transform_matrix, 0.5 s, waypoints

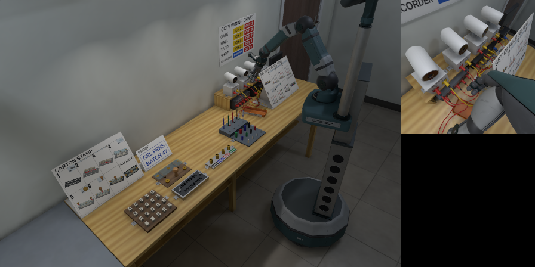R 591 -190 274, 38 48 -79, 2 -86 -51, 84, tips 16 -2 124, 21 96 125, 4 97 125. Base. Camera -68 1667 1243, 41 -69 -59, -88 -47 -6
matrix: 0.924 0.021 0.383 0.591 -0.178 -0.861 0.477 -0.190 0.340 -0.508 -0.791 0.274; gripper: 0.084; thumb: 0.016 -0.002 0.124; index: 0.021 0.096 0.125; middle: 0.004 0.097 0.125
base: 0.000 0.000 0.000

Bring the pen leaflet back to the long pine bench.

done
